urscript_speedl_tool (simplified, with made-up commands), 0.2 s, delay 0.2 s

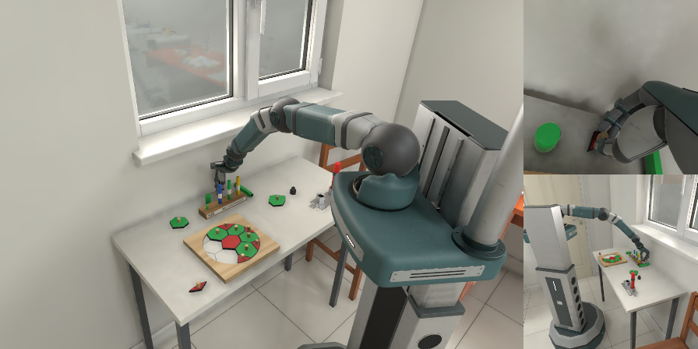R -136 829 1222, -9 98 -19, -35 14 93, 8, tips 15 35 124, 24 58 125, 7 58 125. Base. Camera 859, 2 52 85, 100 -4 0

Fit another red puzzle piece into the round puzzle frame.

speedl(in_tool([0.000, 0.000, 0.000, 0.00, 0.00, 0.00]), a=5)
rq_move(255)
set_thumb([0.002, 0.014, -0.005])
set_index([-0.004, 0.012, -0.004])
set_middle([-0.002, -0.001, -0.003])
set_base([0.000, 0.000, 0.00])
